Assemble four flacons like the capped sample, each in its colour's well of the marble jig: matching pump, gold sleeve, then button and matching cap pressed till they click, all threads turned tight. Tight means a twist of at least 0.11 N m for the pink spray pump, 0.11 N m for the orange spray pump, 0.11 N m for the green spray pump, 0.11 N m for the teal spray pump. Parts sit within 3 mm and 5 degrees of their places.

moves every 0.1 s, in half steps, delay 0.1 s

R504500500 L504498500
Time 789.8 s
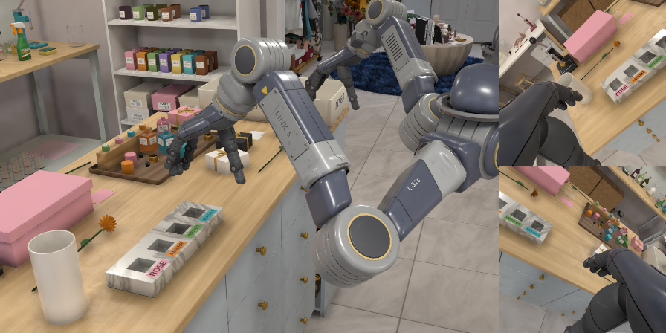C524 R545600569500600500413500549096t515488623i521606624m504606625r487607622l472604602e582590496 L479598470500600500587500451096t515512623i521394624m504394625r487393622l472396602e531598406

hold
Ri501500500r500489501l500498501
Ri502500500m501500500r500458494l502476507
Rm502500500r502436467l506446496
Rm502500500r503448447l507439468
Ri501500500r502476456l504462454
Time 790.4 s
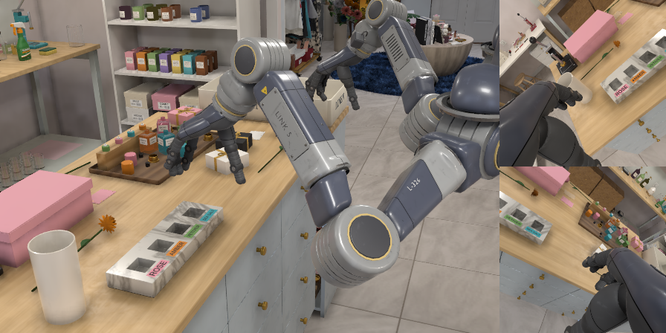C524 R545600569500600500413500549096t515488623i523605624m505606625r488564614l474578609e582590496 L479598470500600500587500451096t515512623i521394624m504394625r487393622l472396602e531598406

Rl502488463
Rl500500483
Rt500501500i500499500m500499500r500501495l501500494
Rt500509501i500488501m500491500 L514498490
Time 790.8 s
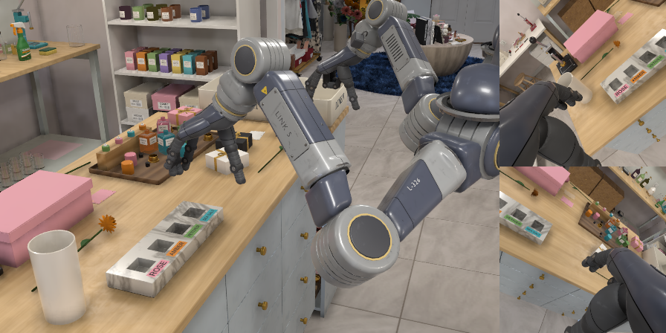C524 R545600569500600500413500549096t515488623i524605624m506606625r490539570l478539562e582590496 L479598470500600500587500451096t515512623i521394624m504394625r487393622l472396602e531598406

Rt500511501i500485501m500488500 L531496473
Rt500515501i500487500m500488500 L551492453e543500457
R504498500t500512500i500489500m500488500 L565492437e567490435
Rt500507500i500495500m500489500 L571492431e579486434
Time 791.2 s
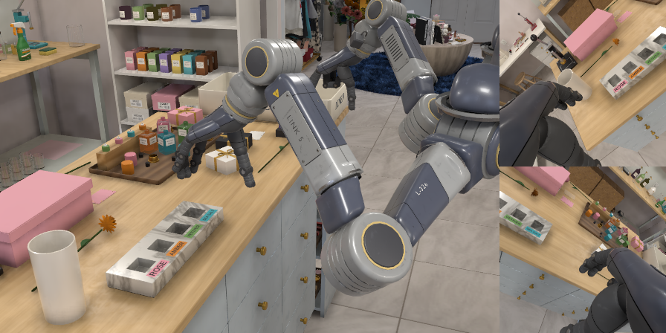C524 R545600569500600500413500549078t515499624i524591625m506595625r490540566l479539559e582590496 L485598464500600500587500451096t515512623i521394624m504394625r487393622l472396602e536599401

Rt500506500i500496500m500495500 L569492435e575496447
Rt500502500i500499500m501500500 L557492447e559508467
Rt500510500i500496500m500498500r500500499l500500499 L541496463
Rt500501500i500499500m500499500r500500499l500501500 L524498478
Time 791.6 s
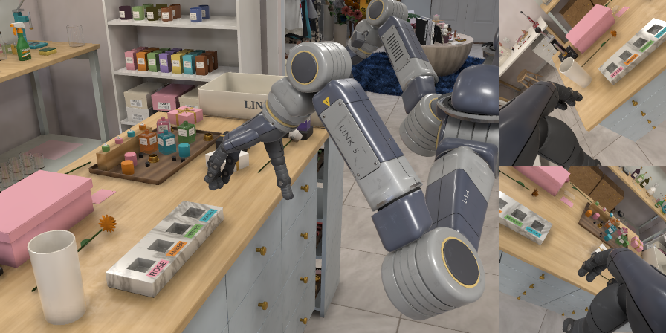C524 R545600569500600500413500549062t515508624i523585625m506586625r490540566l479539559e582590496 L499596450500600500587501451096t515512623i521394624m504394625r487393622l472396602e552598389

Rt500509500i500495500m500494500r500500499l500500499 L512498492
Rt500497500i500501500m500499500r500500501l500500501
hold
Rm500501500
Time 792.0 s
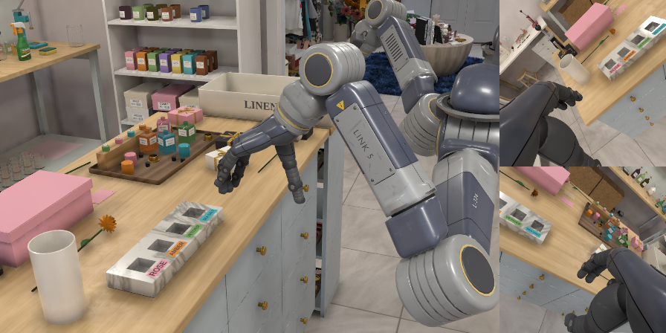C524 R545600569500600500413500549053t515514624i523581625m506583625r490540566l479539559e582590496 L502596447500600500587500451096t515512623i521394624m504394625r487393622l472396602e555599388

Rt500498500
Rr500500499
R506498502 L504496502
R508498502
hold
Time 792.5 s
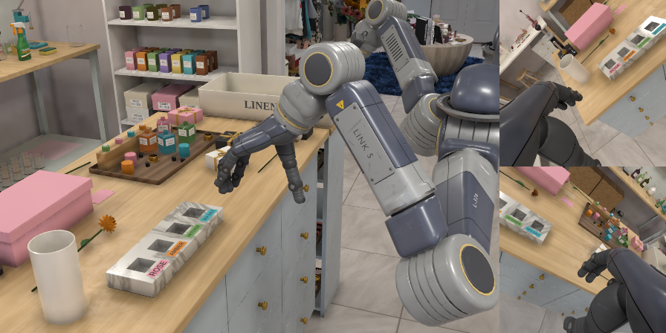C524 R545600569500600500413500549059t515510624i524584625m506584625r490540566l478539560e582590496 L502596447500600500587500451096t515512623i521394624m504394625r487393622l472396602e555599388

hold
hold
B501499502
B502495508
B505489517
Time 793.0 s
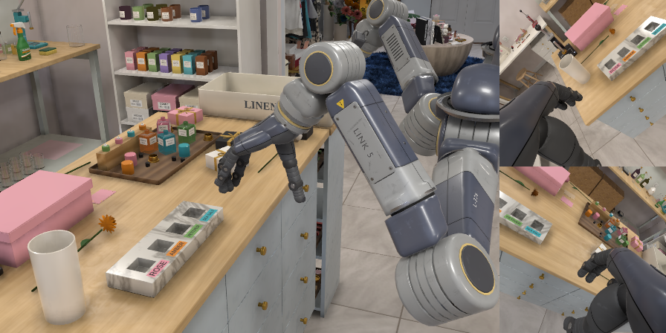C524 R545600569500600500413500549059t515510624i524584625m506584625r490540566l478539560e582590497 L502596447500600500587500451096t515512623i521394624m504394625r487393622l472396602e556599388

L506498504 B508483525
B510479533
B512474540
B515470547
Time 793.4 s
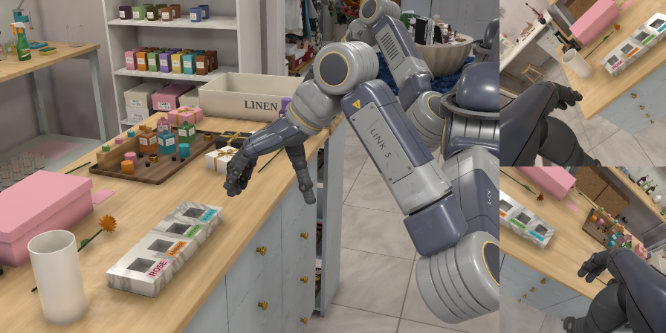C524 R540600570500600500410500543059t515510624i524584625m506584625r490540566l478539560e582590501 L507596445500600500590500457096t515512623i521394624m504394625r487393622l472396602e563599391

B518466554
B520462560
B521459565
B522457570
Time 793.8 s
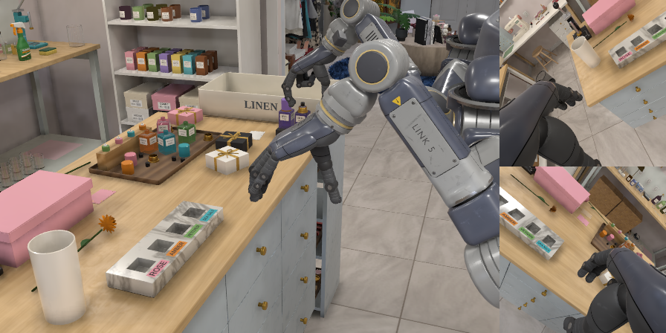C524 R529600571500600500404500527059t515510624i524584625m506584625r490540566l478539560e581590509 L516596442500600500596500473096t515512623i521394624m504394625r487393622l472396602e581599398

B524454574
B526452576
B527451578
B527450580
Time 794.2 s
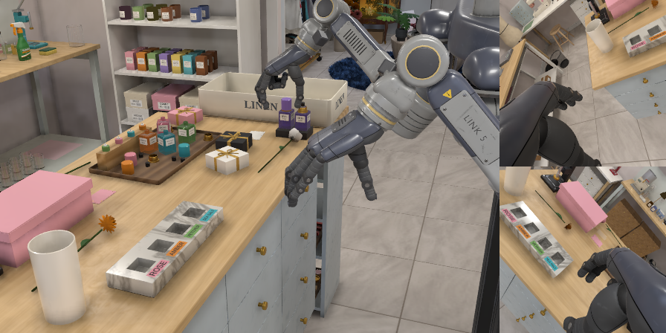C524 R513600569500600500400500505059t515510624i524584625m506584625r490540566l478539560e578590521 L530596441500600500600500495096t515512623i521394624m504394625r487393622l472396602e603599412

B527450581
B526450580
B526451579
B526452577
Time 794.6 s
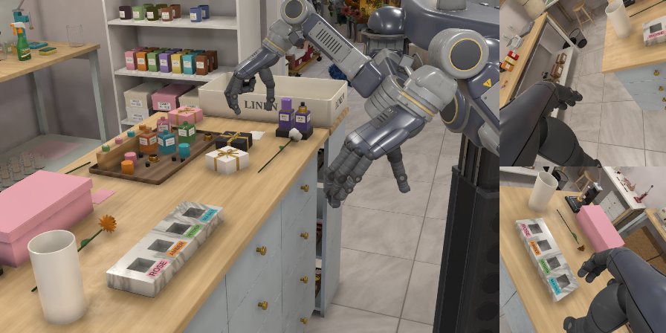C524 R496600564500600500402500480059t515510624i524584625m506584625r490540566l478539560e571590533 L544596443500600500598500520096t515512623i521394624m504394625r487393622l472396602e622599434

B525454574
B523456570
B521459566
B519462561
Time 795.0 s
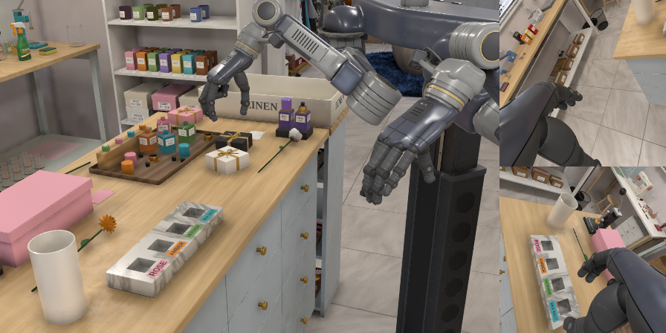C524 R482600555500600500409500458059t515510624i524584625m506584625r490540566l478539560e562590541 L556596448500600500591500542096t515512623i521394624m504394625r487393622l472396602e635599457

B518466555
B516469548
B513474541
B510479534
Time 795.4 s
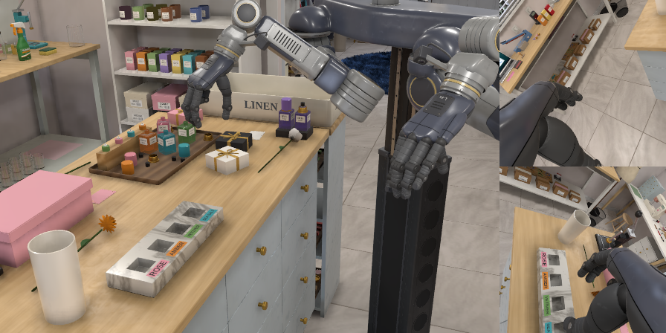C524 R474600546500600500418500443059t515510624i524584625m506584625r490540566l478539560e555590547 L565596454500600500582500557096t515512623i521394624m504394625r487393622l472396602e641599476

B507484526
B505488518
B503493510
hold
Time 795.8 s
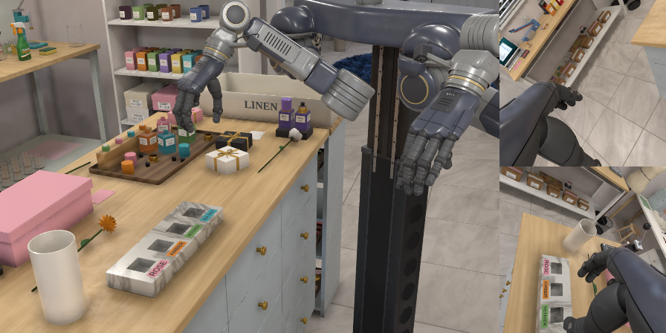C524 R470600541500600500423500436059t515510624i524584625m506584625r490540566l478539560e551590549 L569596457500600500577500564096t515512623i521394624m504394625r487393622l472396602e643599486

hold
hold
hold
hold
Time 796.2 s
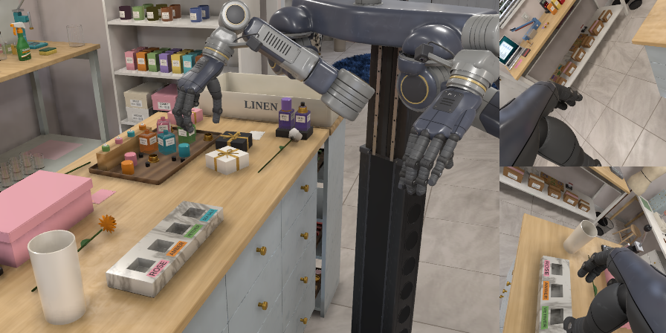C524 R470600540500600500423500436059t515510624i524584625m506584625r490540566l478539560e551590549 L569596457500600500577500564096t515512623i521394624m504394625r487393622l472396602e643599486

hold
R489484528500502500500
R477470554500506500500
R462474585500510500500e454448483
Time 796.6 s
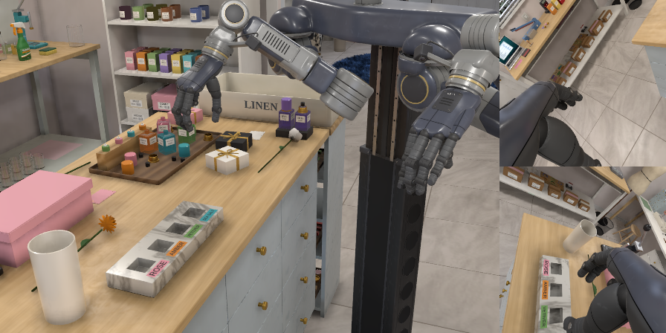C524 R468598544500600500423500437059t515510624i524584625m506584625r490540566l478539560e547587547 L569596457500600500577500564096t515512623i521394624m504394625r487393622l472396602e643599486

R454486609500514500500e450430487
R450494621500518500500e432436489
R450498625500520500500e414448490
R452500625500522502500e392468496
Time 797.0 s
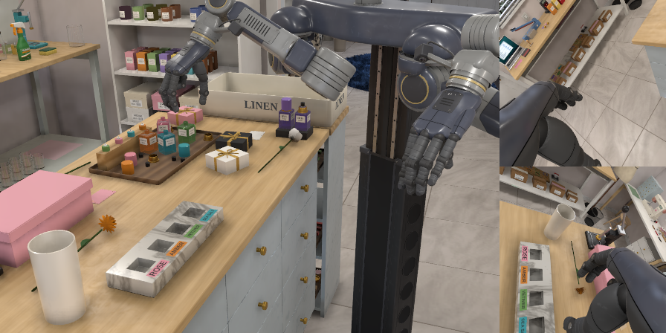C524 R459595564500600500417500445059t515510624i524584625m506584625r490540566l478539560e537575545 L569596457500600500577500564096t515512623i521394624m504394625r487393622l472396602e643599486

R454500623500524502500
R456500625500526500500
R460500627500526500500
R463498629502526500500e391458542
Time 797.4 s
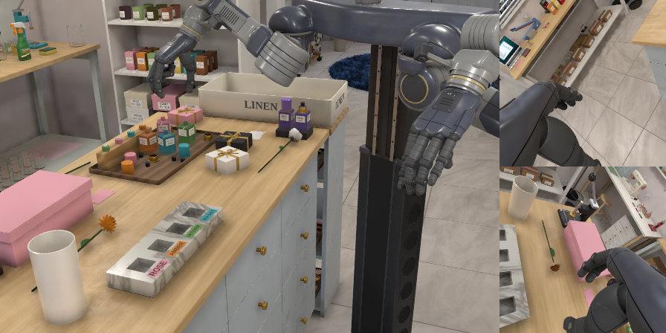C524 R449595591500600499408500461059t515510624i524584625m506584625r490540566l478539560e511567546 L569596457500600500577500564096t515512623i521394624m504394625r487393622l472396602e643599486

R465498629502528500500e399458552
R469500629500530502500
R473500630500530502500
R477500632500530502500
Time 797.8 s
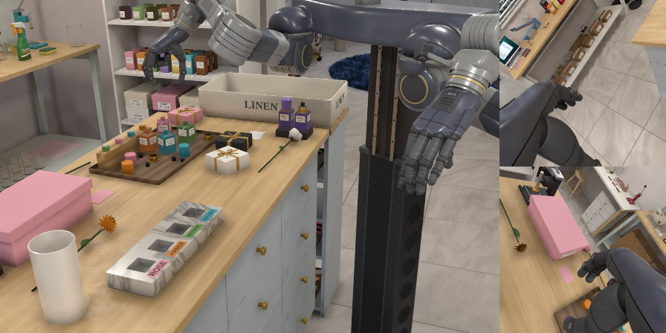C524 R441595619500600499402499481059t515510624i524584625m506584625r490540566l478539560e487557558 L569596457500600500577500564096t515512623i521394624m504394625r487393622l472396602e643599486

R479500634502530502500e412494586
R485500632502530500500e416510592
R489500632500528500500e420520598
R493500634500528502500
